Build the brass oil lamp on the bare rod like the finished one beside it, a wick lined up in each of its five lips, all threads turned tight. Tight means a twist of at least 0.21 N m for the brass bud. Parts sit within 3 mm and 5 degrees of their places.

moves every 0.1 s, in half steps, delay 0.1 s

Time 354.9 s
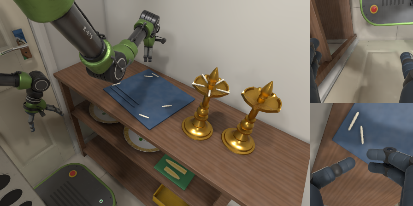C542 R499631483500600500495500400017t500482630i512516630m488517630e467583385 L375691418513598512428517433126t500575645i512426647m488426647e327586374

R498552499e499554502 L501552498e500554500
R498546499e501554503 L501546498e498554499
R499536497e501550503 L500536500e497548496
R499522497e502534501 L498522499e497532496
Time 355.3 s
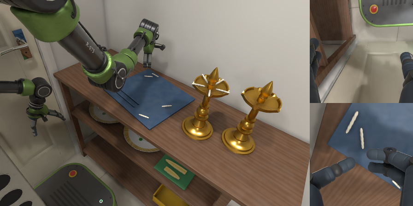C542 R499640483500600500495500400017t500482630i512516630m488517630e467592385 L375700418513598512428517433126t500575645i512426647m488426647e327595374

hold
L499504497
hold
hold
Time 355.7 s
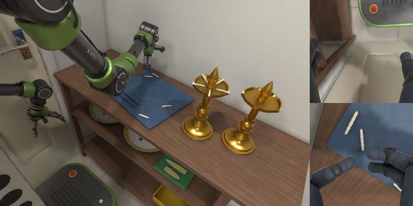C542 R499641483500600500495500400017t500482630i512516630m488517630e467596385 L375702418513598512428517433126t500575645i512426647m488426647e326599374

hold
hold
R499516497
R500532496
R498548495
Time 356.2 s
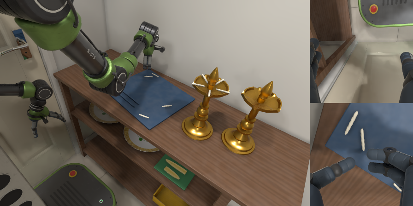C542 R499642483500600500495500400017t500482630i512516630m488517630e467596385 L375702418513598512428517433126t500575645i512426647m488426647e326599374

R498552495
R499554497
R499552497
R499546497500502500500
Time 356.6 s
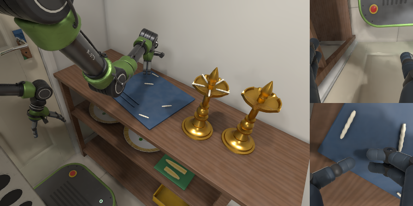C542 R498651483500600500495500400017t500482630i512516630m488517630e466597385 L375702418513598512428517433126t500575645i512426647m488426647e326599374

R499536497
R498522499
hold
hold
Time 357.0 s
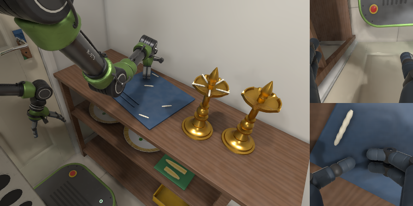C542 R498657483500600500494500400017t500482630i512516630m488517630e466597385 L375702418513598512428517433126t500575645i512426647m488426647e326599374

hold
R501486498
R501470498
R501452498
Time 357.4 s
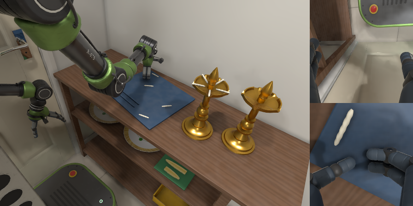C542 R498657483500600500494500400017t500482630i512516630m488517630e466597385 L375702418513598512428517433126t500575645i512426647m488426647e326599374

R499444497
R499454497
R499468497
hold
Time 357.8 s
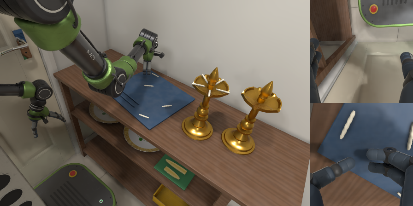C542 R498649483500600500494500400017t500482630i512516630m488517630e466597384 L375702418513598512428517433126t500575645i512426647m488426647e326599374

hold
hold
hold
R500496475
R499492447
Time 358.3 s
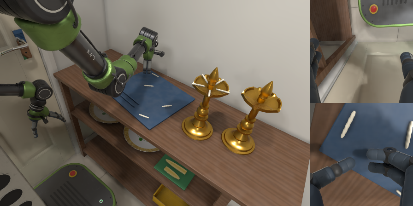C542 R499648483500600500494500400017t500482630i512516630m488517630e466597385 L375702418513598512428517433126t500575645i512426647m488426647e326599374

R502488410
R502488385502498501500
R502498392
R501508416
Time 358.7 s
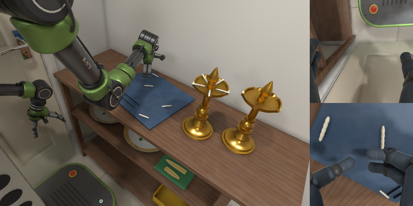C542 R499646468500600501495501400017t500482630i512516630m488517630e464602375 L375702418513598512428517433126t500575645i512426647m488426647e326599374

R501512453
R501508478497500501500
hold
hold
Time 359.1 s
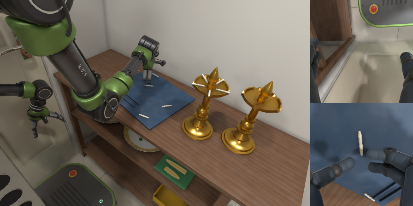C542 R499648460500600500495500400017t500482630i512516630m488517630e461606366 L375702418513598512428517433126t500575645i512426647m488426647e326599374

hold
R500512500
R500528500
R499542502
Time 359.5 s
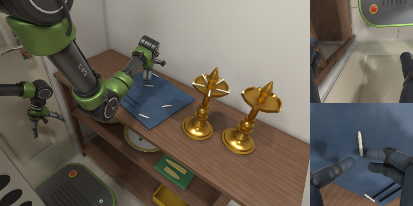C542 R499649460500600500495500400017t500482630i512516630m488517630e462606366 L375702418513598512428517433126t500575645i512426647m488426647e326599374

R498546499
R498538499
R499530497
R499518497
